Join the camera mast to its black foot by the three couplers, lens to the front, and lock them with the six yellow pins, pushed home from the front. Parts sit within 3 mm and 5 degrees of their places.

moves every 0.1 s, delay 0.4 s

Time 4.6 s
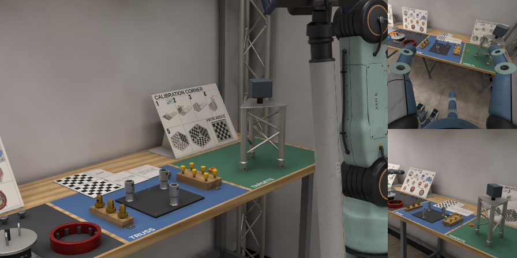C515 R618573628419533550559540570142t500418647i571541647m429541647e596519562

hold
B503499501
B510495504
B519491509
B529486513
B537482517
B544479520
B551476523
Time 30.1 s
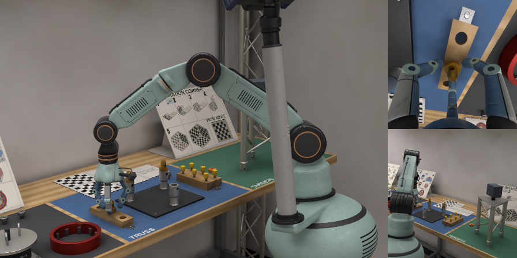C515 R431666641500600500414500449040t500473646i524514647m475514647e505557644

Rt500511496i485491493m514492493
R500496500t500512496i485491493m514492493
R500490500m515492493
R500480500i487492493m514493493
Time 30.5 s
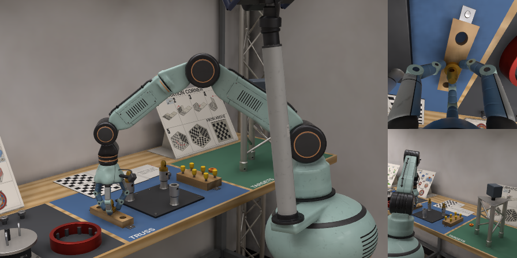C515 R431666641500600500414500449031t500477646i520512647m479512647e505557644

R501473500t500509496i488493494m513493494
R506469503500501500500m512494495
R512469506500503500500t500508496i489494495m511494495
R522470511500505500500
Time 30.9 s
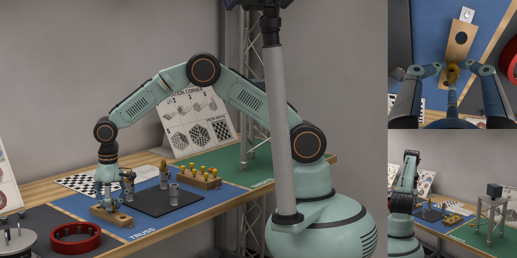C515 R431665641500600500414500449028t500479646i518511646m480511646e506557644

R530474515500506499500
R536480519500507499500t500510496i487493494m513493494
R540488521500508500500t500513495i484491492m516491492
R543494522500508500500t500513494i483490491m517491491
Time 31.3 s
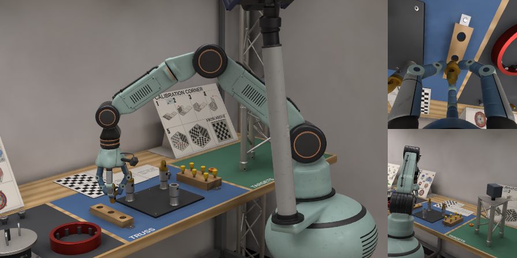C515 R433653642500600500413500450028t500479646i519511646m481511646e512549645

R543499522500508499500
R543502522500509499500t500512495i484490492m516491492
R542503521500509499500
R541502521500509499500
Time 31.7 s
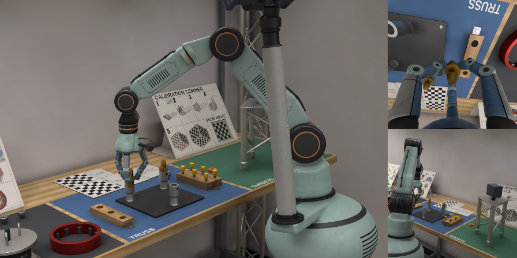C515 R449643650499600500408499460027t500479646i518511646m480511646e525537648

R537501519500508499500t500511495i484491492m515492493
R528501514500505499500
R516501508501503499500i485492492
R507501504m514493493
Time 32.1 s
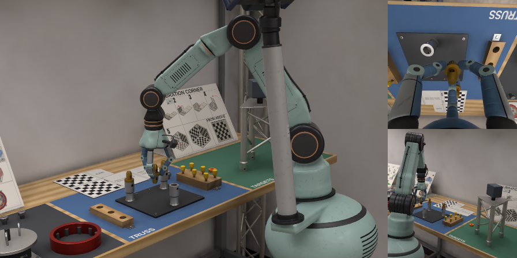C515 R468643660499600500404499473027t500479646i518511646m481511646e538529652

R502500501
hold
Ri485491492m515492493
hold
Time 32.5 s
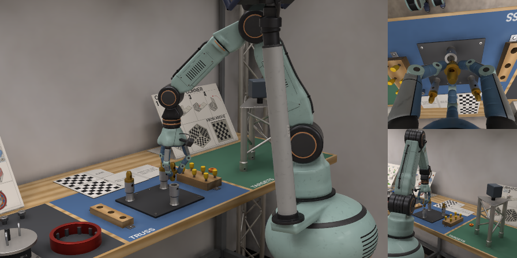C515 R480644666500600500402500481027t500479646i518511646m481511646e546526653

hold
R500504500
R500509499499500500500
R500512499
R500512500
R500512500
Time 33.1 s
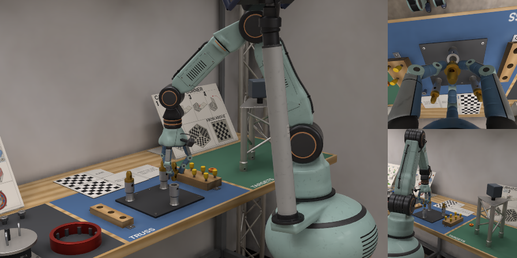C515 R481644666500600500402500481027t500479646i518511646m481511646e546526653

R500511500500500501500
R500511500
R500511500
R500508500
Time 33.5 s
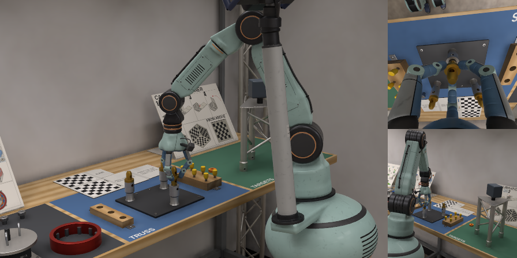C515 R481649666501600499402500481027t500479646i518511646m481511646e544527654

R500505500
hold
R500501500
hold
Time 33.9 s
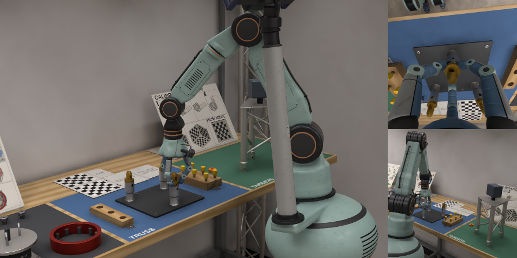C515 R481654666500600499402500481027t500479646i518511646m481511646e541529654

hold
Rt500506498i492495497m508496497
Rt500501500i499500500m501500500
Rt500498500i502501500m498501500
Rt500496500i503502500m496502500
Rt500492500i507504500m493504500
Rt500491500i508505500m493504500
Ri506503500m496503500
hold
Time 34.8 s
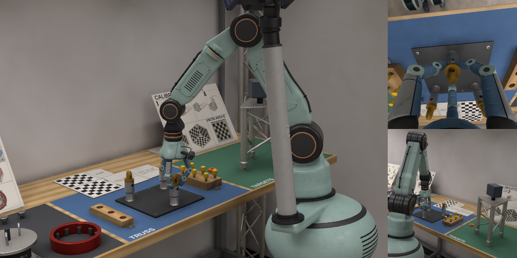C515 R481655666500600500402500481030t500478646i520511646m479512646e540529655

R500496500
R500489500t500500501m500500501
R501479502500502499500t500487501i511507501m488506501
R503468505500505499500t500475500i522513500m478512500
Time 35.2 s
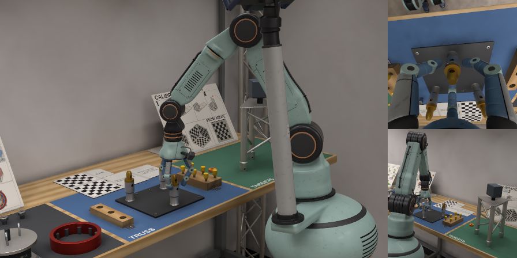C515 R481655666500600499402500481047t500469646i527516646m473516646e540529655

R508465514501513497500t500466500i530518500m469517500
R515469525502525495500t500474499i524514499m476514499
R519473534503533494500i514508499
R522474538505537493500
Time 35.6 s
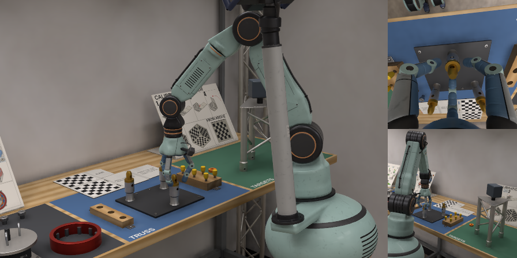C515 R481650666500600499402500483052t500466647i529517647m471517647e543527654

R523475539506538492500m498501500
R523475540507538492500
R524475541508539493500
R524476540510538493500
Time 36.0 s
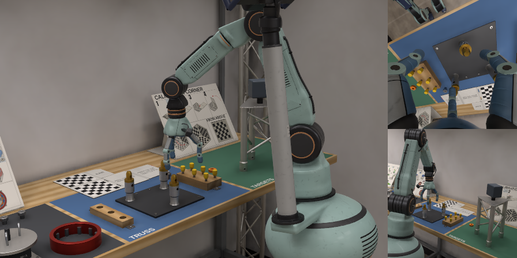C515 R487636676506600501402506516119t500432646i558534647m442534647e552524654

R524475540511538493500
R523476540512537493500
R523476540513537493500
R523475540514537494500
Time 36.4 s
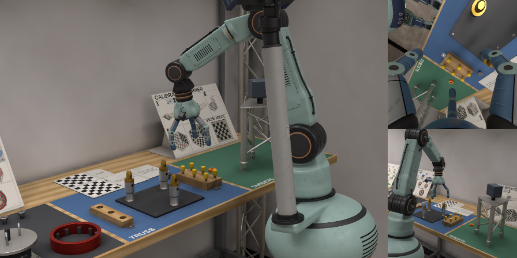C515 R497625694517598503428511568123t500431646i560535646m440535647e555523656

R523475540515536494500
R523476540516536494500
R523476539517535495500
R523476540518535495500
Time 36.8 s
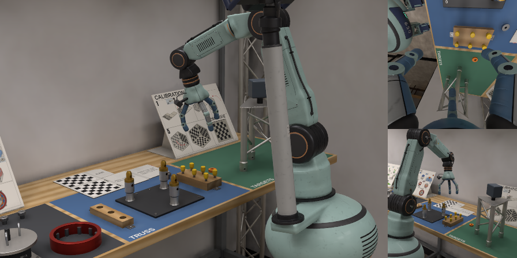C515 R508614711529596506477501597123t500431646i560535646m440535647e556524659

R523476540519534495500
R522476540520533495500
R523475540522533495500
R523475540522533495500
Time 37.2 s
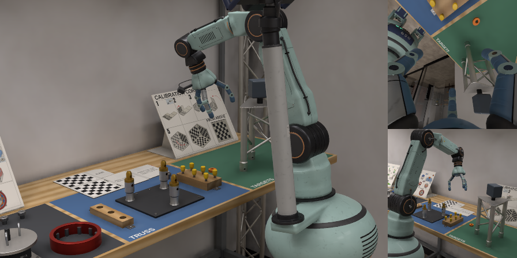C515 R517604727539592507525482595123t500431646i560535646m440535647e554526664

R523475540523532496500
R523477540524531496500
R522477538524530496500
R521478537524528496500
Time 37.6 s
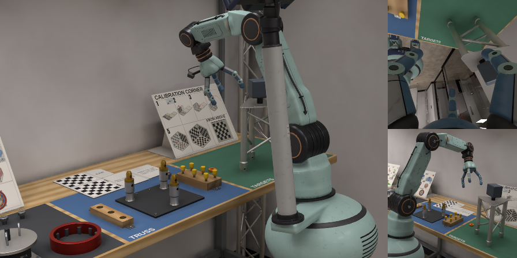C515 R529591746550586510569453556123t500431646i560535646m440535647e552529672

R518481532521522497500
R513487522515515498500
R507493512509508498500
hold
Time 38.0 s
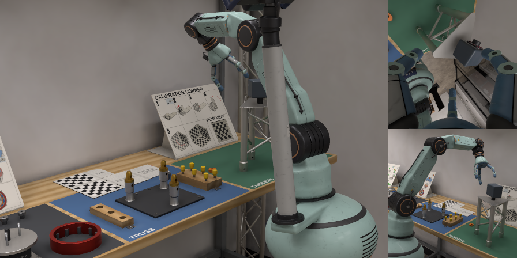C515 R540580764560579512580440499123t500431646i560535646m440535647e549536683

R500500501
R500500500500500500500
hold
hold
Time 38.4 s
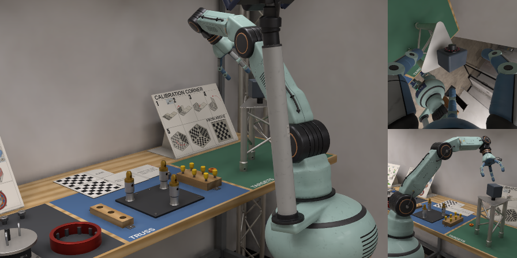C515 R546574774565575514574442465123t500431646i560535646m440535647e548541691

R502504501
R507509502
R513516503
R518522504
